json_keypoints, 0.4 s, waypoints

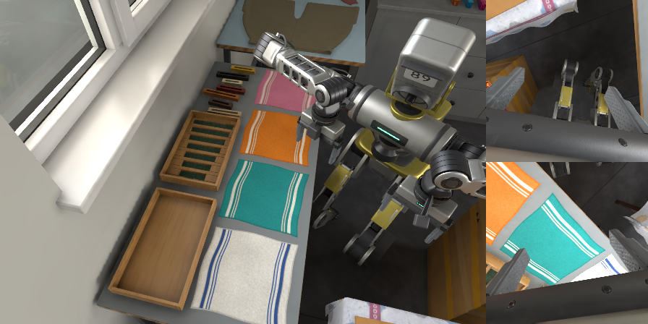R 320 -117 215, 0 0 -100, 0 100 0, 110. L 357 187 225, 0 0 -100, 0 -100 0, 110. Base. Camera 903 179 931, -43 -45 -78, -72 70 0
{"right": {"points": [320.1, -117.5, 335.1, 320.1, -182.4, 215.1, 320.2, -52.4, 215.1]}, "left": {"points": [357.3, 187.3, 345.1, 357.4, 122.2, 225.2, 357.5, 252.2, 225.1]}, "base": [0.0, 0.0, 0.000]}

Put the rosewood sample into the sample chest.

{"right": {"points": [320.3, -117.6, 335.0, 320.3, -182.5, 215.0, 320.4, -52.5, 215.1]}, "left": {"points": [357.5, 187.3, 345.1, 357.6, 122.2, 225.1, 357.6, 252.2, 225.1]}, "base": [11.8, 0.0, 0.000]}
